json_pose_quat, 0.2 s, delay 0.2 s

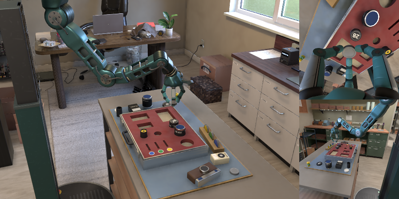R 556 -181 184, 1 -1 -100, -99 -16 -1, 35, tips 0 -26 152, 23 13 151, -22 13 151. Base. Camera 15 -1437 885, 28 85 -45, 95 -32 -1
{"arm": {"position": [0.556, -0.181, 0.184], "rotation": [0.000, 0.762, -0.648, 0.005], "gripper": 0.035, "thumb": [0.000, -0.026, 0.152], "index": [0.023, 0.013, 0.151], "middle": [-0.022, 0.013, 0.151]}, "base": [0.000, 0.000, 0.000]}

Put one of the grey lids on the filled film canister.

{"arm": {"position": [0.465, -0.216, 0.160], "rotation": [0.001, 0.765, -0.644, 0.005], "gripper": 0.020, "thumb": [0.000, -0.021, 0.150], "index": [0.017, 0.010, 0.149], "middle": [-0.016, 0.010, 0.149]}}
